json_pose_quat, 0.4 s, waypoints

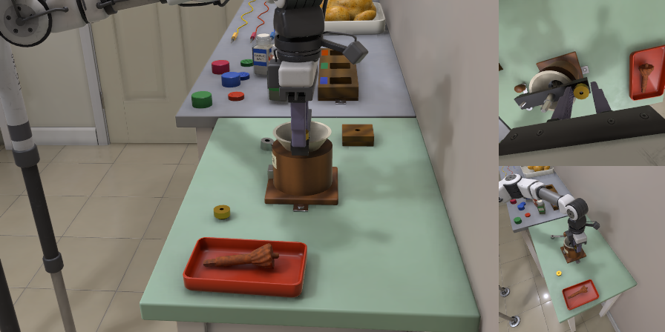R 728 -337 129, 0 0 -100, -20 -98 0, 34. Camera 637 -1213 512, 1 90 -44, 100 -4 -5
{"arm": {"position": [0.728, -0.337, 0.129], "rotation": [0.001, 0.995, -0.100, 0.001], "gripper": 0.034}}

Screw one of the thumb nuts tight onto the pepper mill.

{"arm": {"rotation": [0.000, 0.940, 0.343, 0.002]}}
